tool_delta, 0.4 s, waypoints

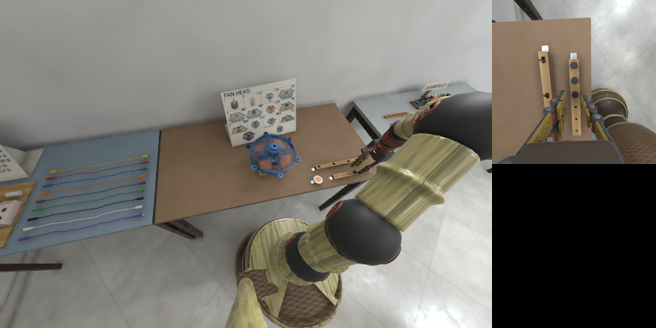R 577 728 415, 0 100 0, 21 0 -98, 31. Base. Camera 793, 0 86 51, 100 0 0

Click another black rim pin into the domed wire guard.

R495503525
